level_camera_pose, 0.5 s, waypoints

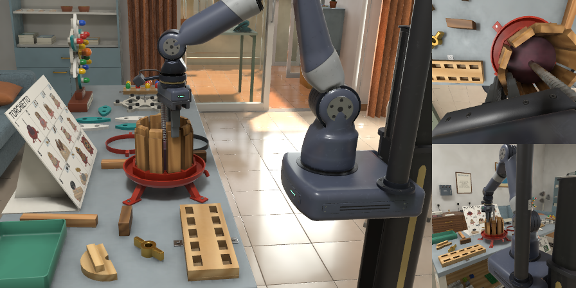R -102 396 1158, 0 100 -1, -43 1 90, 15. Base. Camera 587, 1 35 94, 100 -2 0
R475599539500600499457501590015 B500500500

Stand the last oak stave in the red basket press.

R474604539500600499457501590000 B500500501
